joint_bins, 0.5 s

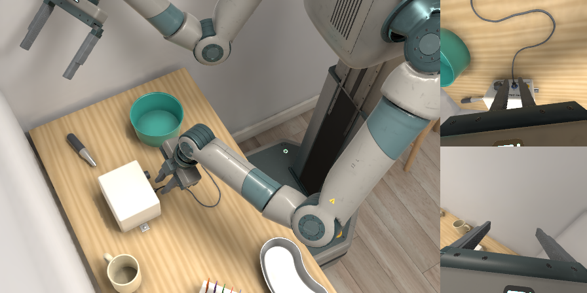R joints 27 -3 23 114 30 -95 142, 713 -261 403, 77 39 -51, 46 -89 1, 128. L joints 33 18 -70 94 -157 74 -106, 543 -2 67, 32 -16 -94, -7 98 -19, 26. Torso joints 945. Camera 737 592 1350, -27 -43 -86, -90 44 6

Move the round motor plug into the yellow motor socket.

128 128 128 128 128 128 128 255 129 123 127 112 129 117 124 51 128
